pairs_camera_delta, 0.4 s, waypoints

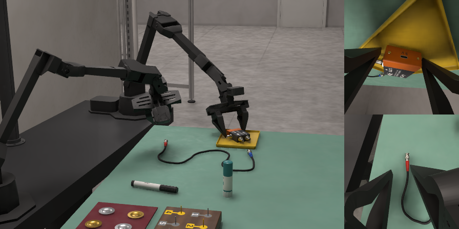R -43 20 1842, 6 67 74, 97 -21 11, 30. L 214 62 1967, 24 94 -25, 92 -14 37, 65. Camera 628, -2 -96 -28

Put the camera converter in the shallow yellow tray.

R: position x=+0 y=+0 z=+0 rotation rx=+0.1 ry=+0.1 rz=+0.1 grip=-1 | L: position x=-3 y=-45 z=-10 rotation rx=-0.4 ry=-0.2 rz=+0.3 grip=-1
